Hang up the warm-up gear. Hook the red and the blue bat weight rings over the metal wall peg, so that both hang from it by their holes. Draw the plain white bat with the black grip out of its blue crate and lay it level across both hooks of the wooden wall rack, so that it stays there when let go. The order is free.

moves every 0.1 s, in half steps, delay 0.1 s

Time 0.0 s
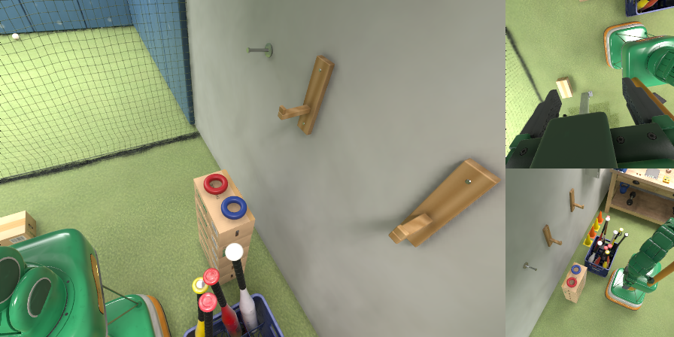C547 R387542392500600499547500412094e393481325

hold
R504506502500498500500
R508516502500496500497
R518532505500492500500
R528552511500486500500
R538572514500480500500
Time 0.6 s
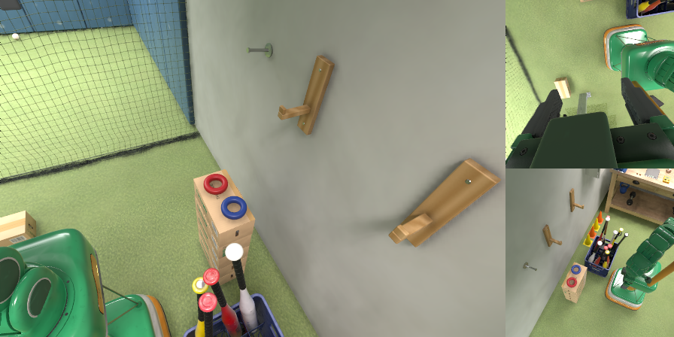C547 R390547393500600499551500414091e395482326

R545586518500478500495
R548592520500476500500
R550596521501474498497e547532523
R550596521503474499500
R549596518500474500497
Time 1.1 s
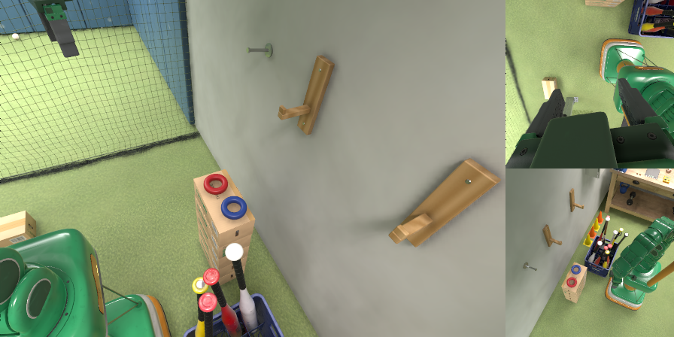C547 R402571398500600499569499427083e405489331

R551594519501474498500
R551596519501474498500
R551594519503476499500
R550594521503476499495
R549596518501474498500e550550541
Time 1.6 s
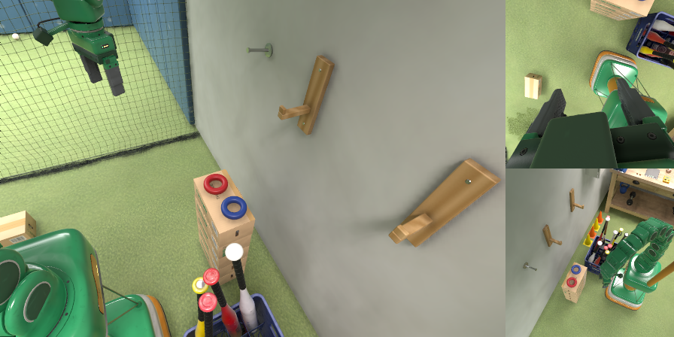C547 R416598403500600499584500445075e417500341

R550596521501474498497
R552596522500474500500
R553596520500474500497
R551596519503474499500
R551596519503476499500
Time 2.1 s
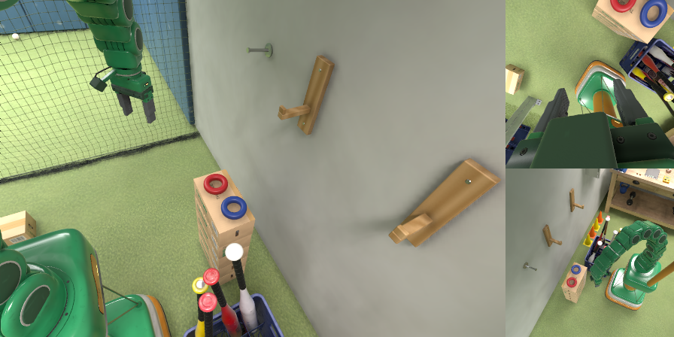C547 R429624409499600499594500467069e430514353

R551596519501476498500
R552594522501474498495
R552596522501474498500
R552594522503476499497
R553596520501476498500e549576540
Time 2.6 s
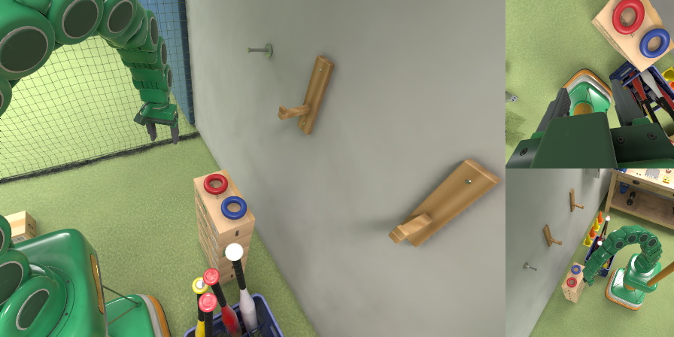C547 R442650414500600499599500490061e441531366

R554596523501474498497
R552596522503474499500
R551596519503476499497
R551596519501476498500
R553598520501474498500
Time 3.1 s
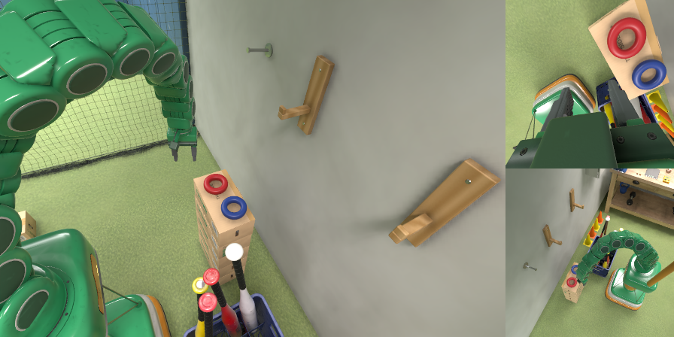C547 R455676419499600499599501513055e454552376

R554596523502474496500
R553596520501474498496
R548588517501476498500
R543576517502480496500
R532560513501484498500
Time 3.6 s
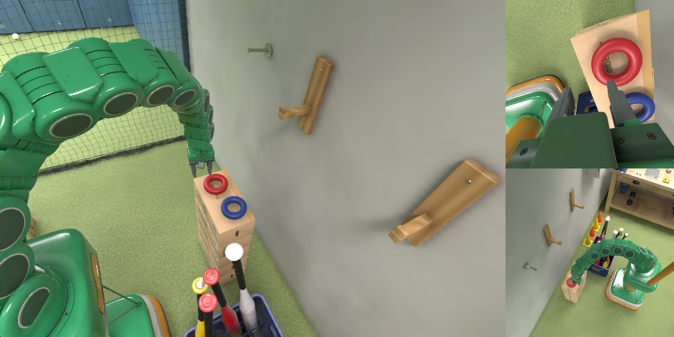C547 R468701424499600500593501536051e461575386

R522538510501490498500
R514518508
R504508502501498498500
hold
hold
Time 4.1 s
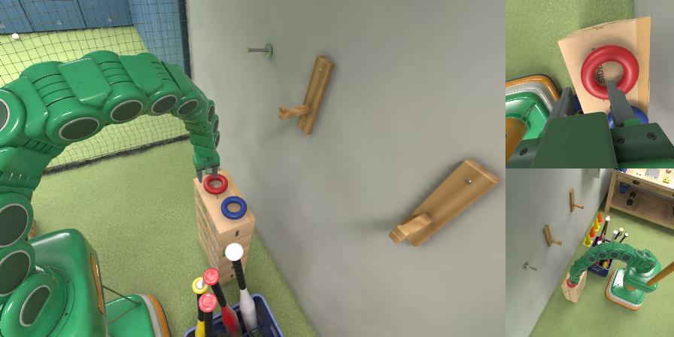C547 R472708426500600500591500542051e462584389

hold
R500506500
R501516498
R501532498
R501546498
R501552498
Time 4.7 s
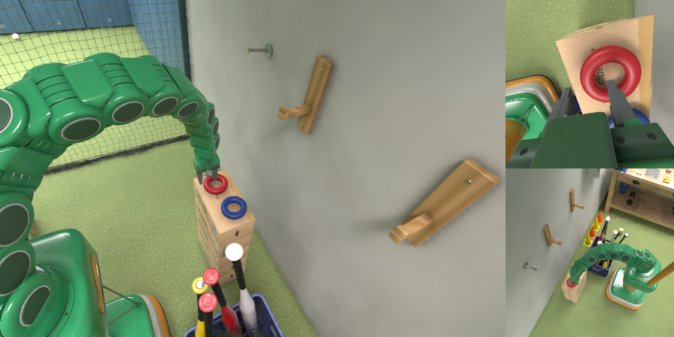C547 R472712425500600500591500542051e462587390

R503548499
R501536498
R500524500
hold
hold
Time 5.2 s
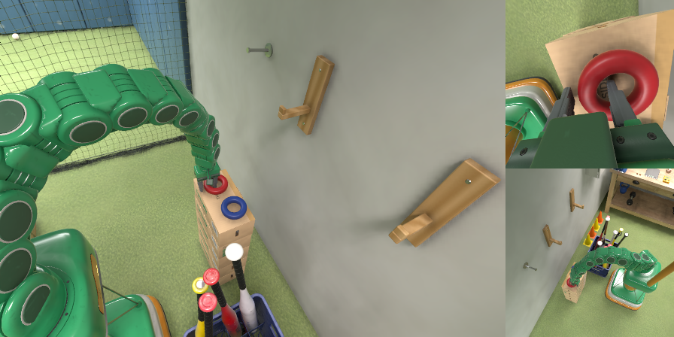C547 R472723425500600500591500542051e461596394

R502498501500500500460
R502500501500500500460
R502500501500500500460
R499498502501500498463
R500498500
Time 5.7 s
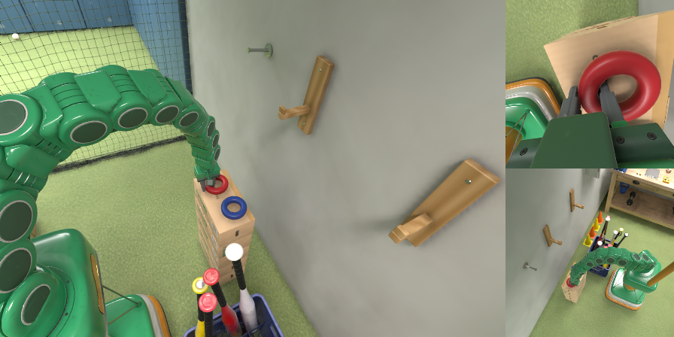C547 R473724425500600500591500542030e461597394

R500498500500500500500
hold
hold
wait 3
R502496501
hold
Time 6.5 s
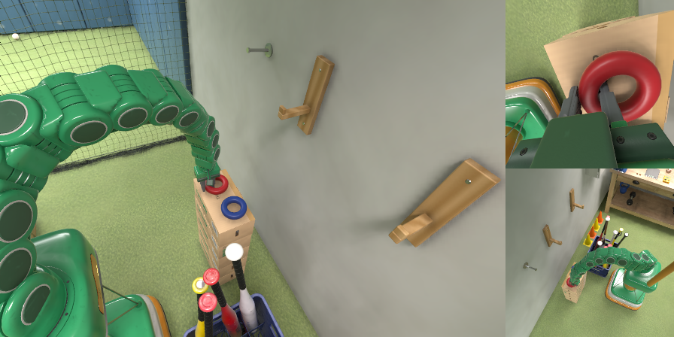C547 R472724425500600500591500542030e461597394

hold
hold
R499486502e497492489
R499470502
R503448504
R504426505500502496500
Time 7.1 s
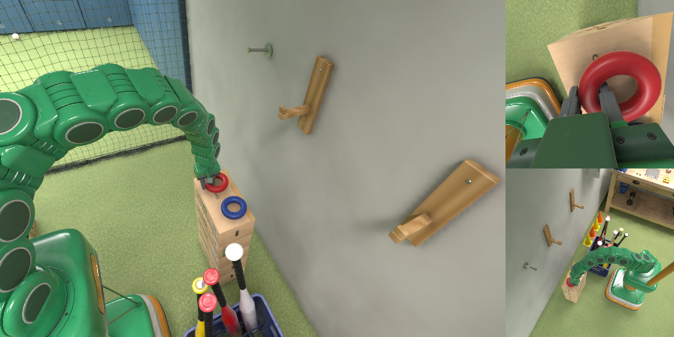C547 R472720425500600500591500542030e461595392

R506406510503504490500
R506394522506506485500
R511396534507510479500
R517398544508512473500e455422512
R517400548510512469500
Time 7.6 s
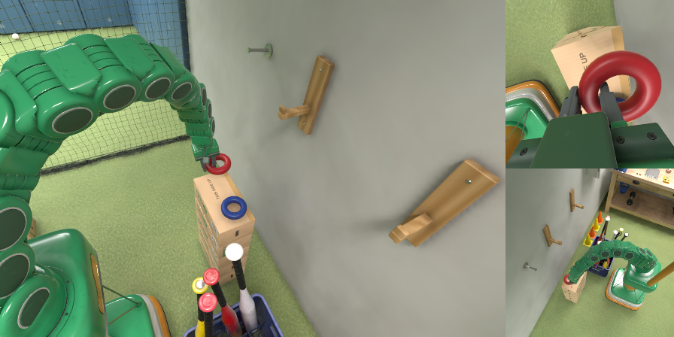C547 R475694432513599504592486536030e459574390

R517404553511512467500
R517404553512510466500
R517404553513508464500
R519406549513506464500
R517408548513504464500
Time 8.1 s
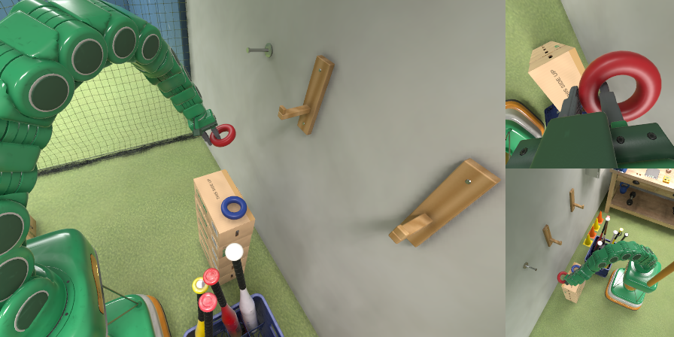C547 R479669446543589512586455524030e440557396

R515410547513502464500
R513410546513500464500
R513412543513496464500
R512416541514494462500e431498505
R511418538513494464500
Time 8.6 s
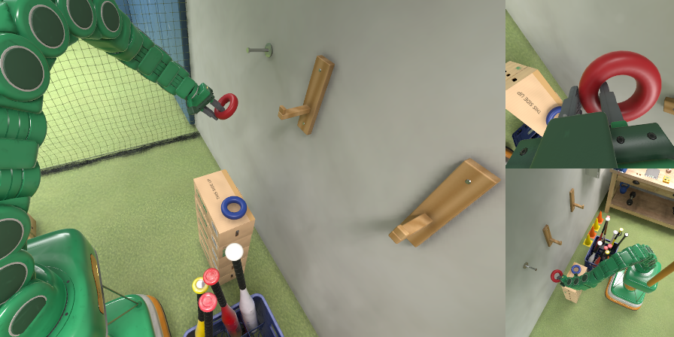C547 R484646458569569522567428517030e419551400

R509418537513492464500
R510420535513490464500
R509422534513488464500
R507424533510488465500
R508426532510488465500
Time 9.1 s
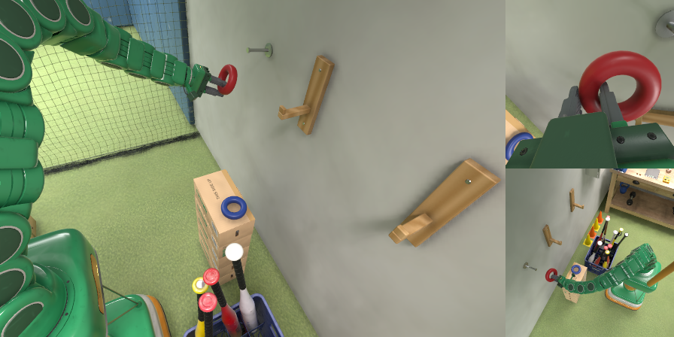C547 R486625468584540535539409512030e404553399

R511426534512488466500
R517430535511488467500
R533448539507490474500
R549468540506494481500
R546486528
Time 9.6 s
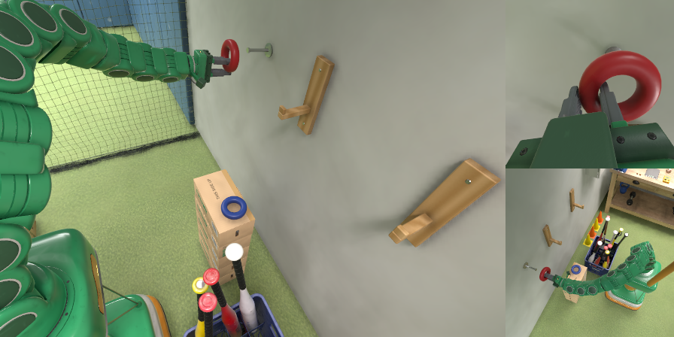C547 R492609478588514546512401507030e401562398

R531494515
R514494508
hold
hold
R501498498501500498500
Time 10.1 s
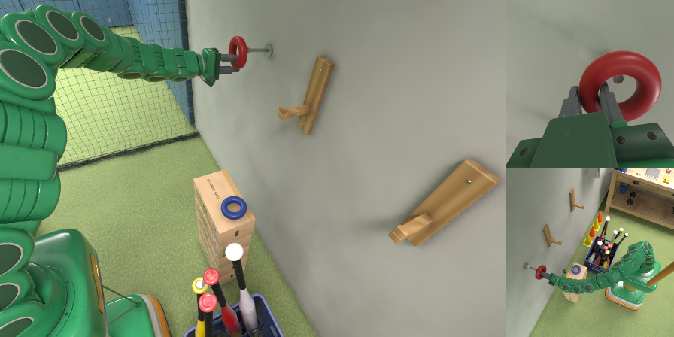C547 R498608481588511547510401505030e408565400

hold
R500498500
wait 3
R497500501
hold
hold
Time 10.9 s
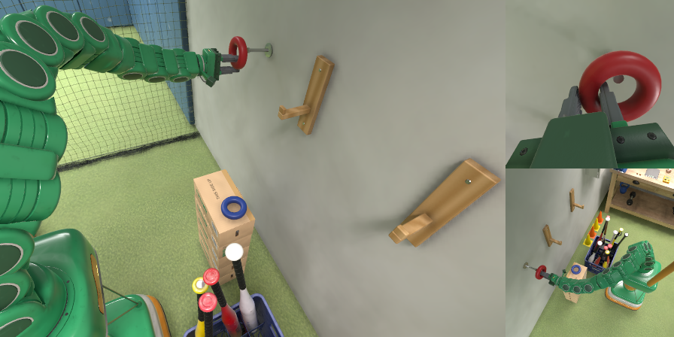C547 R498608481588511547509401505030e408565400

hold
R510498503
R520500509
R537502516
R548506524
R559506530e570514518
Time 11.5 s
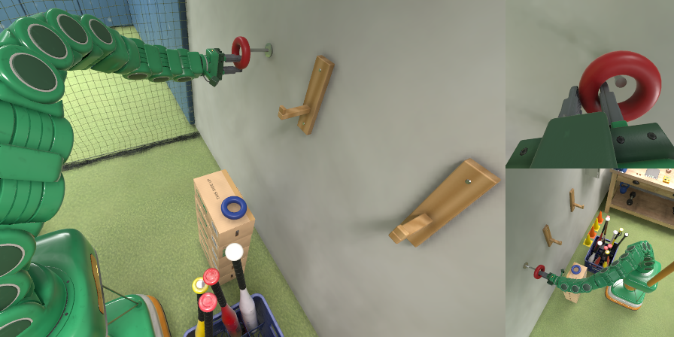C547 R502609483588511547509401505030e413566401

R560502533
R562506529
R555506525
R538504518
R522510510
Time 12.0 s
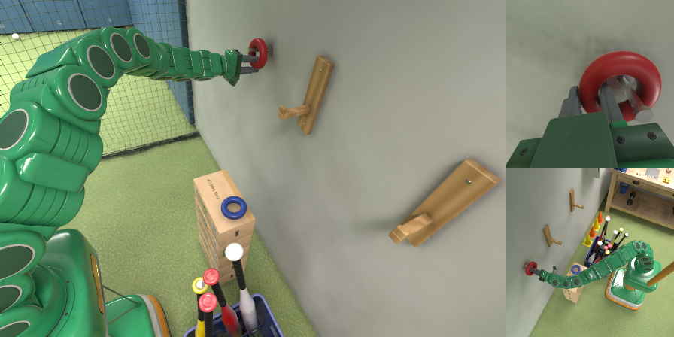C547 R517611492588511547509401505030e431572406

R511504504
hold
hold
hold
hold
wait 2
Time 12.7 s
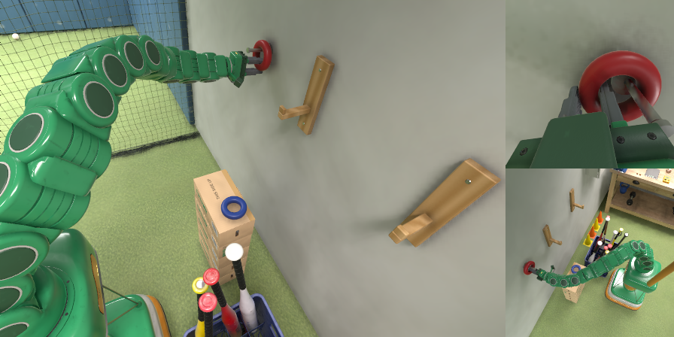C547 R520613493588511547509401505030e435574407

R500494500
hold
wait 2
R500500500500500500520
hold
hold
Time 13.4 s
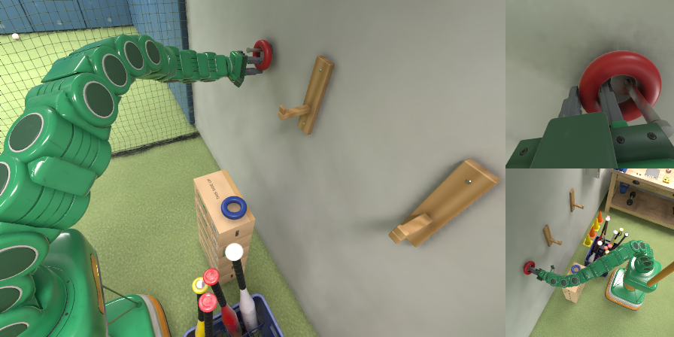C547 R520613493588511547509401505037e435574407

hold
hold
hold
R493498496
R484498491
R467498482
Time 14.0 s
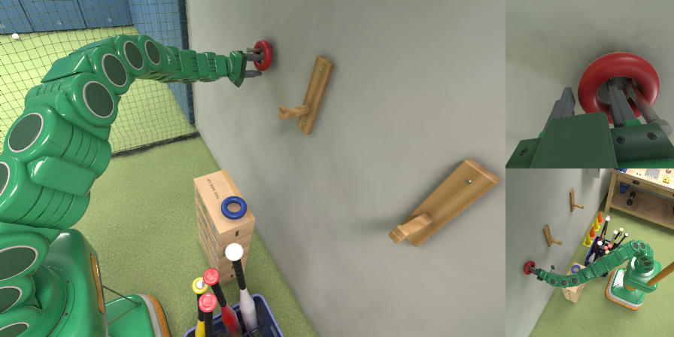C547 R520613493588511547509401505050e435574407

R446498470
R425502459
R414502448500502504500
R423518433498504512500e399464476
R447538418495508522500e421458477
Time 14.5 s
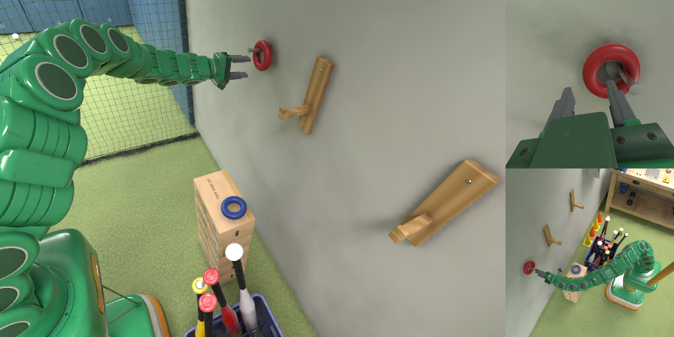C547 R504612484588511547510401505050e416569402

R474560410491514529500
R492568411490516535500
R499570415490514538500
R502574412490514538500
R502574414490514540500
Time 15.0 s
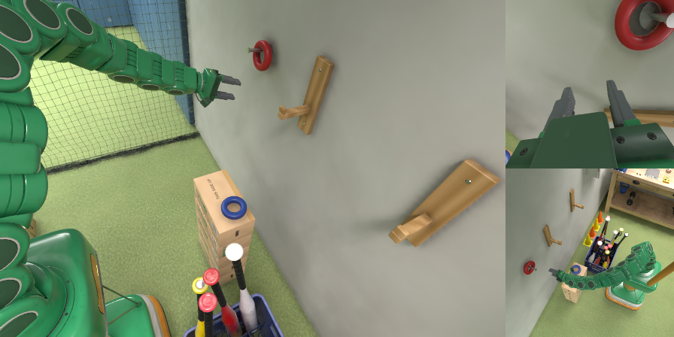C547 R497626461586535537535407508050e405559396

R503574411490516540500
R502572414490514538500
R500572413490514538500
R501572411490514540500e601464466
R497572414490514540500e613472460
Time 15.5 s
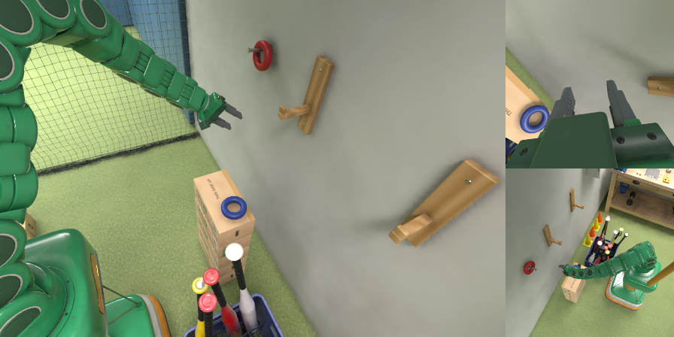C547 R498645438572565524565424509050e419550390

R496572416490512538500e618486455
R497576414490512538500
R495584417488508539500
R494590424488502539500
R494594433490498540500
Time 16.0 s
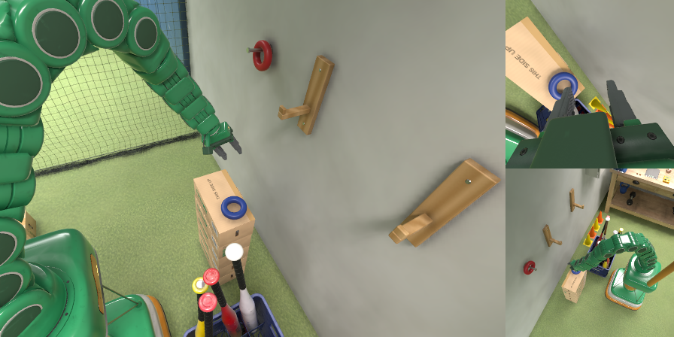C547 R498665416548587510587452507050e448547379

R492598441489492537500
R489604449490486535500
R489606458491482534500
R491598467491480529500
R492584477494480524500
